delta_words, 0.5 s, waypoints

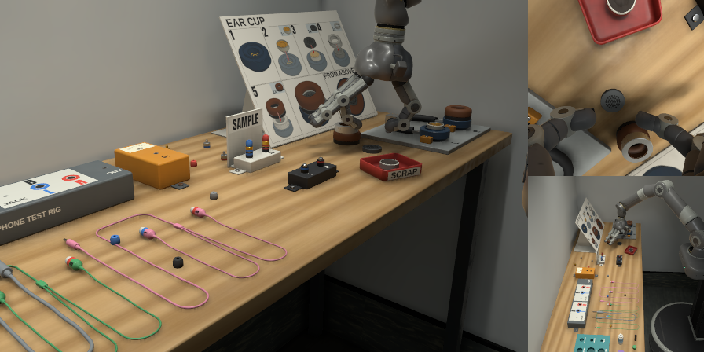R 225 278 1055, -10 99 -1, -99 -10 -6, 47, tips 0 -36 158, 30 125 157, 0 34 161, -30 120 161. Camera 326, 0 34 94, 100 0 0

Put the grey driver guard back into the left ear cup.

R right 1 down 40 tipaway 0 open 1t500500500i500500500m500500500r500505496
